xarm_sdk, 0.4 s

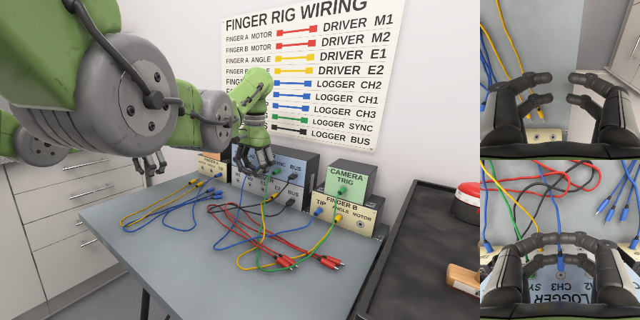R 619 -4 101, 0 0 -100, 1 100 0, 0, tips 19 -7 131, 18 5 131, -18 11 129, -18 -11 129. L 466 311 60, 0 0 -100, 1 100 0, 21, tips 18 18 131, 18 -19 130, -18 -18 131, -18 18 131. Base. Camera 86 -402 370, 73 61 -32, 65 -76 1
right.set_servo_cartesian([619.0, -4.0, 100.7, 179.9, 0.0, 179.5])
right.set_gripper_position(0)
right.move_thumb(18.7, -7.0, 130.7)
right.move_index(18.4, 5.3, 130.7)
right.move_middle(-18.4, 11.0, 129.0)
right.move_ring(-18.4, -10.6, 129.1)
left.set_servo_cartesian([465.5, 311.1, 59.9, 179.9, -0.2, 179.6])
left.set_gripper_position(142)
left.move_thumb(18.5, 18.4, 130.9)
left.move_index(18.4, -18.6, 130.4)
left.move_middle(-18.4, -17.9, 130.6)
left.move_ring(-18.4, 17.8, 130.6)
base.move(0.0, 0.0, 0.0)

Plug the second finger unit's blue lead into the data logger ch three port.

right.set_servo_cartesian([629.0, -4.3, 99.9, 179.8, 0.0, 179.5])
right.move_thumb(18.6, 11.1, 116.5)
right.move_index(18.4, -20.3, 109.2)
right.move_middle(-18.4, -13.8, 111.7)
right.move_ring(-18.4, 14.3, 111.7)
left.set_gripper_position(143)
left.move_index(18.4, -18.5, 130.5)
left.move_middle(-18.4, -17.8, 130.7)
left.move_ring(-18.4, 17.7, 130.6)
base.move(0.2, 0.0, 0.0)
